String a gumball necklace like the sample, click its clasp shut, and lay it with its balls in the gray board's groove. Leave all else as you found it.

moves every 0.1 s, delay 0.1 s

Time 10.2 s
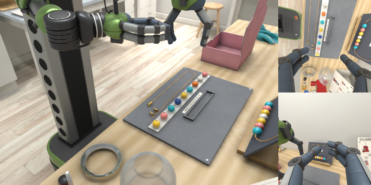C536 R514549378595500470470500405014t500484646i512515647m488515647e406532447 L535567406508599494584490447079t500549646i512453647m488453647e488527499

R500530501e501527499 L500530501e500527501
R500532501e501528499 L500532501e500528501
R500530501e501528499 L499531502e500528501
R499527501e500528499 L499528502e500528501
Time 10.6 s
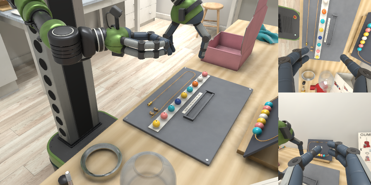C536 R514559378595500470470500405014t500484646i512515647m488515647e406540447 L536577406508599494584490447079t500549646i512453647m488453647e488536499

R499526501e500528500 L499526501e500528500
R499527501e500528500 L500526501e500528500
R500527501e500528500 L500527501e500528500
R500528501e500528499 L500528501e500528500
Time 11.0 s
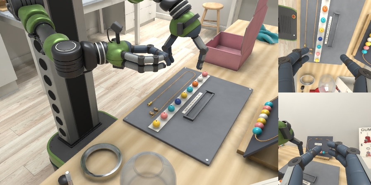C536 R514568378595500470470500405014t500484646i512515647m488515647e406550447 L535586406508599494584490447079t500549646i512453647m488453647e488545499

R500527501e500528500 L500528501e500528500
R499527502e500528500 L499528501e500528500
R499527502e500528500 L499527501e500528500
R499528502e500528500 L499527501e500528500
